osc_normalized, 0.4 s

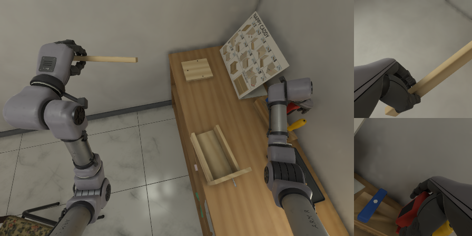R 576 -536 952, -1 -1 -100, 22 -98 1, 66, tips 15 7 125, 24 87 126, 5 88 125, -14 88 121, -37 88 110. L 582 294 1249, 74 4 -68, -68 9 -73, 8, tips 15 -36 124, 21 -59 125, 5 -59 125, -12 -58 121, -30 -58 109. Base. Head 0 66. Camera 220 0 1608, 41 0 -91, 0 -100 0

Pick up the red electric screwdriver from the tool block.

[-0.006, -0.005, 0.004, 0.000, 0.000, 0.000, -0.36, 0.000, 0.000, 0.000, 0.000, 0.000, 0.000, 0.000, 0.000, 0.000, 0.000, -0.011, 0.000, 0.000, 0.000, 0.000, 0.000, 0.000, 0.000, 0.000, 0.000, 0.000, 1.00, 0.000, 0.000, 0.000, 0.000, 0.000, 0.000, 0.000, 0.000, 0.000, 0.000, 0.000, 0.000, 0.000, 0.000, 0.000, 0.000, 0.000, 0.000, 0.000, 0.000]
